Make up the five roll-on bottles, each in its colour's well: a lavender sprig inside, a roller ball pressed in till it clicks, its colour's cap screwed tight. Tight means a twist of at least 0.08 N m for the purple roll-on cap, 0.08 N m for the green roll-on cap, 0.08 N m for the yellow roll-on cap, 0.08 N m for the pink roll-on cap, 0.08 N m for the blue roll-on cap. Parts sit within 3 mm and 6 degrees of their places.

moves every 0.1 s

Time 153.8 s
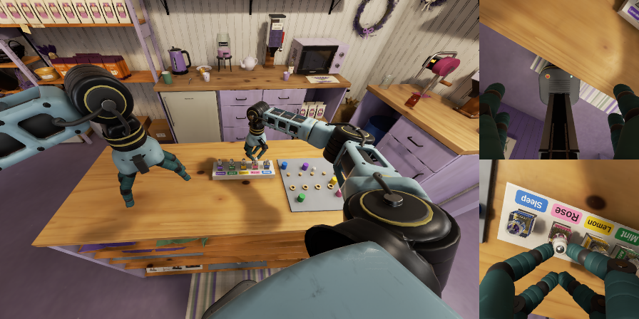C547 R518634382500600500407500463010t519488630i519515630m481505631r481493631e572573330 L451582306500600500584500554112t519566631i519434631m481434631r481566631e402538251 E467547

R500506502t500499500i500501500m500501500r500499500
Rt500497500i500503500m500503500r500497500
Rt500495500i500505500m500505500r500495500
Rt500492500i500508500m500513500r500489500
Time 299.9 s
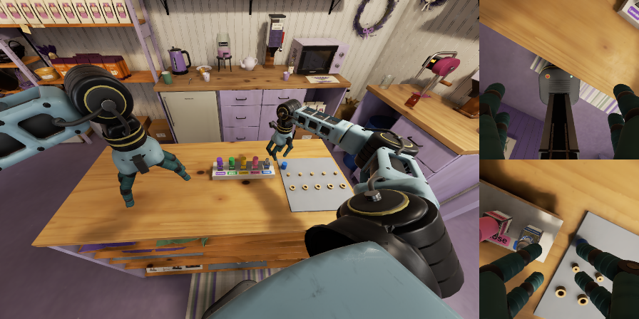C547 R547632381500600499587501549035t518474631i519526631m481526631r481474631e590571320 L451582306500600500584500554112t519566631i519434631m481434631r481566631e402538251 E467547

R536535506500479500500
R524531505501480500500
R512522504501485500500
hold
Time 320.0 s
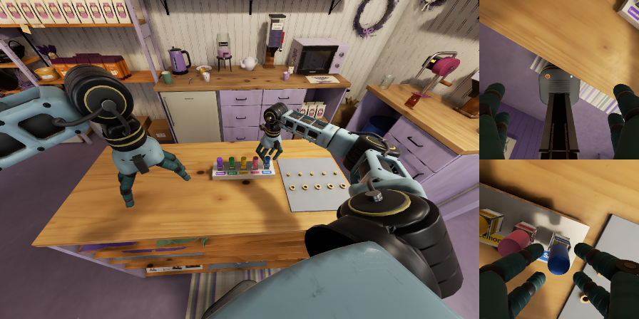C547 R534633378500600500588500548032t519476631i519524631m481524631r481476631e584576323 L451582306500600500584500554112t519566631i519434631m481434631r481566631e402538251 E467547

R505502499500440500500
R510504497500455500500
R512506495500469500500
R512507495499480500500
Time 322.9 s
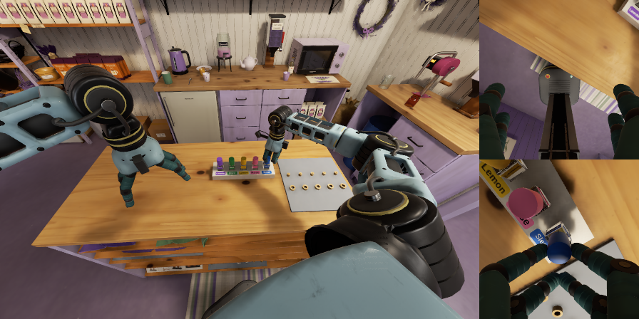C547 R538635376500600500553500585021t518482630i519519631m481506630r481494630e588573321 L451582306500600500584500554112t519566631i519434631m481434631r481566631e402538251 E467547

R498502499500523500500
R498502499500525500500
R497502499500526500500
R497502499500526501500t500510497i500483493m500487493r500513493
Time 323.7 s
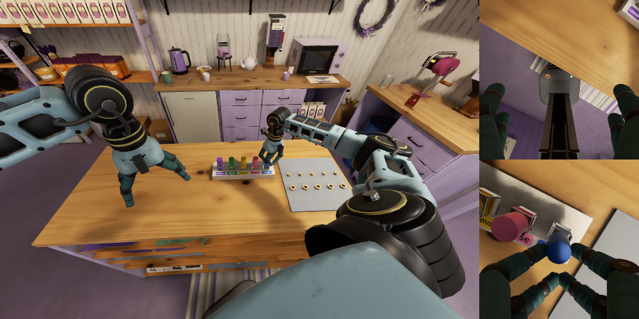C547 R536635374500600500590500544021t518481631i519519631m481505630r481494630e589574320 L451582306500600500584500554112t519566631i519434631m481434631r481566631e402538251 E467547

R496503500500526500500t500512496m500485492r500515492
R496503500499526500500
R496502501499526500500
R496502501500526500500i500480492m500484491r500516491
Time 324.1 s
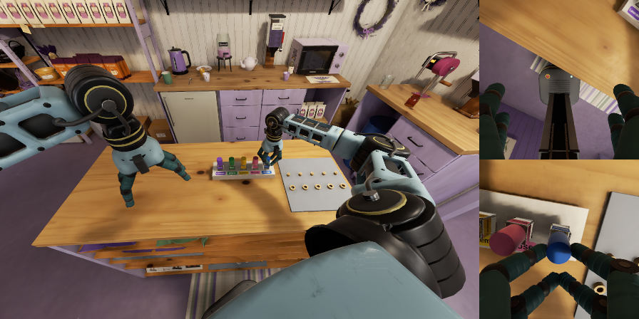C547 R535635374500600500598500518020t518482631i519518631m481505630r481495630e588574321 L451582306500600500584500554112t519566631i519434631m481434631r481566631e402538251 E467547

R496502502500526500500t501513495
R496503502500526500500t501515494i500477490m500481489r500519489
R496503502500526500500t501517493i500474488m500478487r500522487
R496502502500526500500t500519492i500471485m500475484r500524484
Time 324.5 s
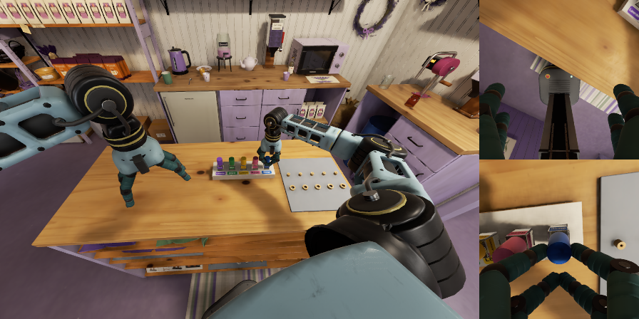C547 R533635374500600500599500490020t518482630i519518631m481505630r481495630e587575321 L451582306500600500584500554112t519566631i519434631m481434631r481566631e402538251 E467547

R497502503500526500500t500520491i500468483m500473482r500527482
R497502503500522500500
hold
R499502502500508501500
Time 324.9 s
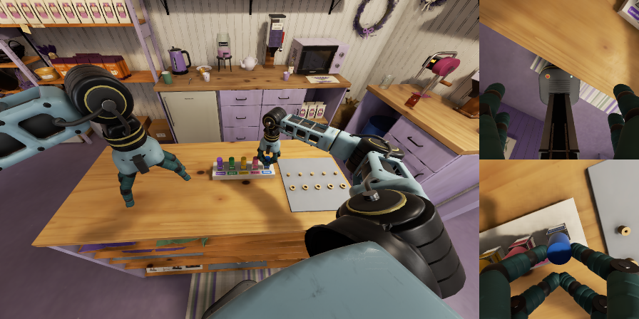C547 R532635374501600500595499469019t517483630i519518631m481505630r481495630e586576321 L451582306500600500584500554112t519566631i519434631m481434631r481566631e402538251 E467547

hold
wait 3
Rt501510496i499483493m500486492r500514492
R500503501t500499500i500499500m500499500r500499500
Rt500498500i500502500m500502500r500498500
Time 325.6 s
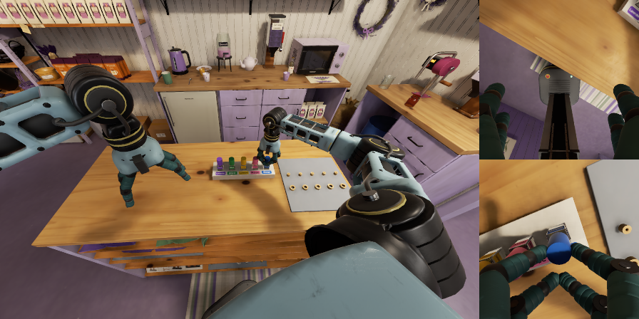C547 R532635374500600500594500467022t517481630i519519631m481506630r481493630e586576321 L451582306500600500584500554112t519566631i519434631m481434631r481566631e402538251 E467547

Rt500496500i500504500m500504500r500496500
Rt501494500i500506500m500512500r500489500
Rt501493501i500506500m500514501r500487501
Rt501498501i500501500r500489501
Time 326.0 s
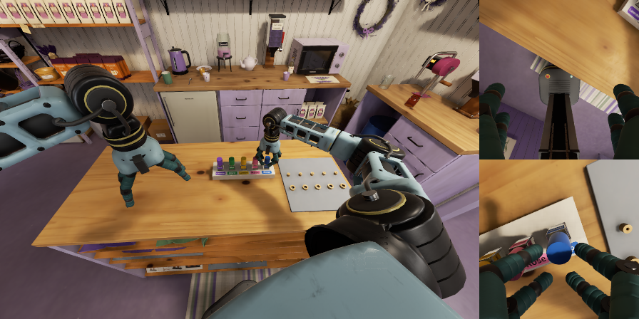C547 R532635374500600500594500467033t518475631i519524631m481515631r481485630e586576321 L451582306500600500584500554112t519566631i519434631m481434631r481566631e402538251 E467547

Rt501502500m500507500r500493500
Rr500496500
R501502503t500502500m500502500
R501502505i500499500
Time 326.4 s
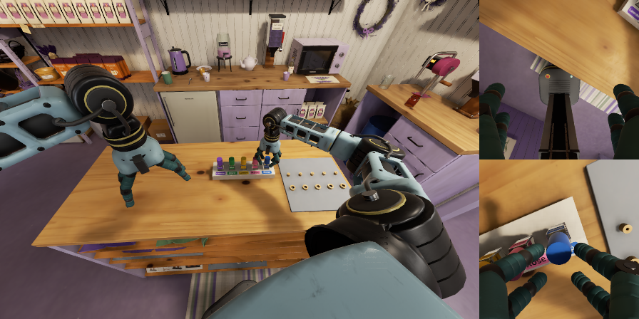C547 R532635374500600500594500467030t518477631i519523631m481522631r481478631e586576321 L451582306500600500584500554112t519566631i519434631m481434631r481566631e402538251 E467547

R503501509
R504499512
R505496514
R504495513
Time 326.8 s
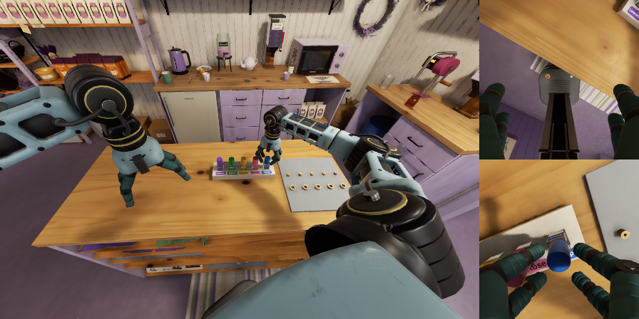C547 R533634377500600500594500467029t518477631i519523631m481522631r481478631e585576322 L451582306500600500584500554112t519566631i519434631m481434631r481566631e402538251 E467547

hold
hold
hold
hold
R501491500
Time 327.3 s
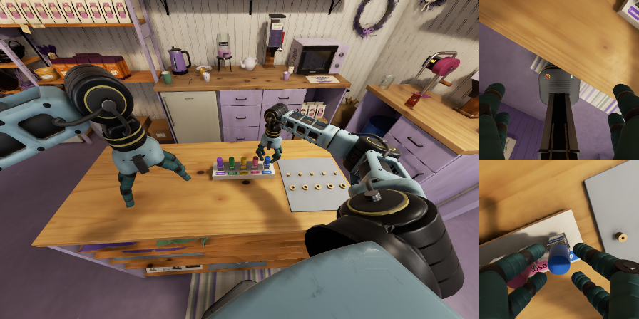C547 R534633378500600500594500467029t518477631i519523631m481522631r481478631e585576322 L451582306500600500584500554112t519566631i519434631m481434631r481566631e402538251 E467547

R501479497t500494500i500506500m500506500r500494500
R502461491t500482500i500518500m500518500r500482500
R503447486t500471500i500529500m500529500r500471500
R503438482t500465500i500536500m500536500r500464500
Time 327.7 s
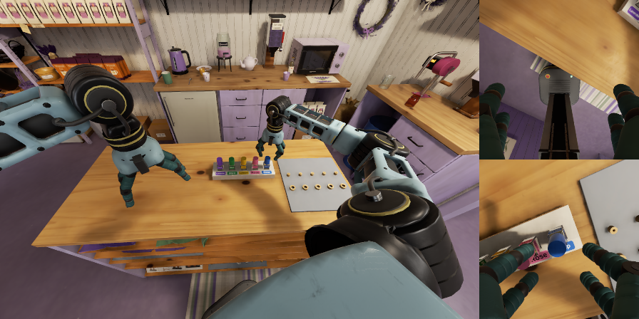C547 R534623376500600501594501467061t518460632i519538632m481537632r481463631e587572322 L451582306500600500584500554112t519566631i519434631m481434631r481566631e402538251 E467547

R503436481t500477500i500528499m500529499r500471499
R503444483t500486499i500517499r500482499
R503456486
R502474491
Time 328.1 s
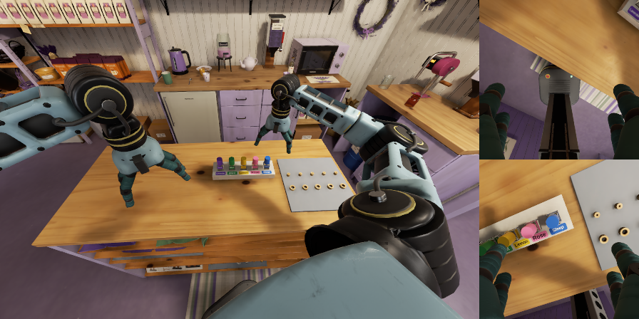C547 R535605370500600501594501467112t518435631i519565631m481565631r481434631e591566321 L451582306500600500584500554112t519566631i519434631m481434631r481566631e402538251 E467547

R501487496
hold
hold
hold
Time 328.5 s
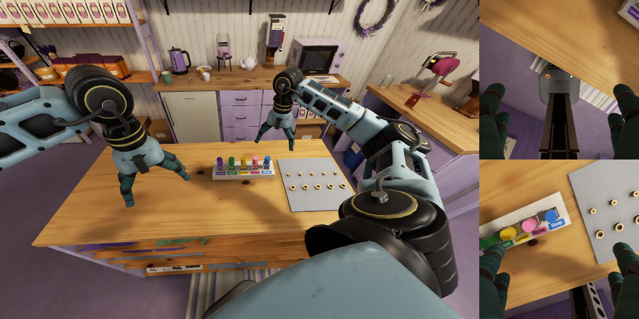C547 R535601368500600500594500467112t518434631i519566631m481566631r481434631e591565321 L451582306500600500584500554112t519566631i519434631m481434631r481566631e402538251 E467547

hold
hold
hold
hold
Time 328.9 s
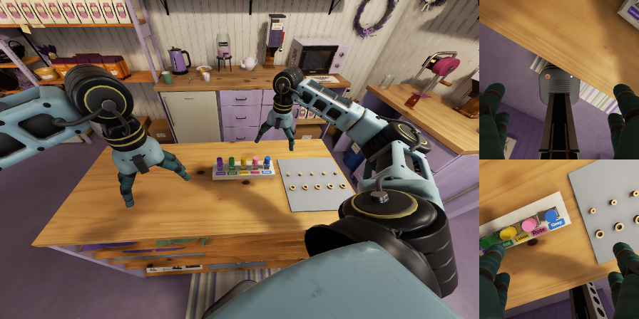C547 R535601368500600500594500467112t518434631i519566631m481566631r481434631e591565321 L451582306500600500584500554112t519566631i519434631m481434631r481566631e402538251 E467547

hold
hold
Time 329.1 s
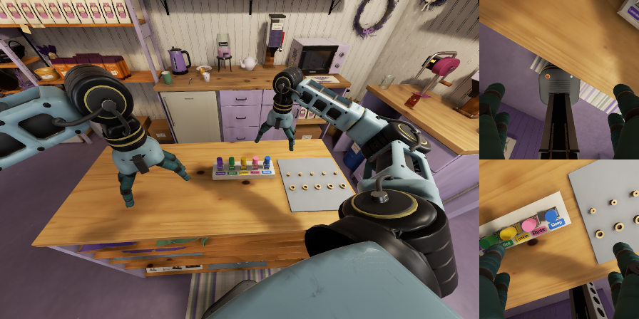C547 R535601368500600500594500467112t518434631i519566631m481566631r481434631e591565321 L451582306500600500584500554112t519566631i519434631m481434631r481566631e402538251 E467547

hold
R501502502
done
